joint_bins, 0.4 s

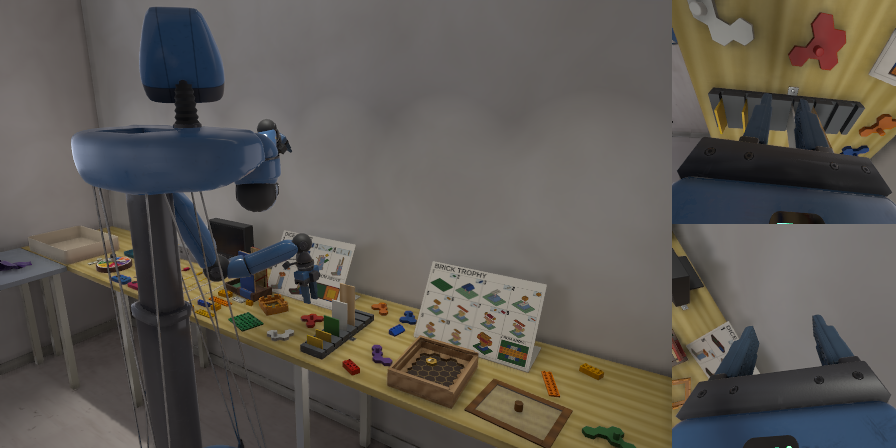R joints -41 74 61 -14 -83 133, 703 257 635, 74 32 -59, 67 -27 69, 70. L joints -40 17 92 2 -102 -51, 444 -99 141, 7 -10 -99, 100 -2 7, 32. Torso joints 747. Base. Camera -803 -1142 881, 78 57 -26, 59 -81 -1

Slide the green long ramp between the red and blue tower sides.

128 128 128 128 128 128 189 115 140 101 162 165 150 86 128 128 128 128
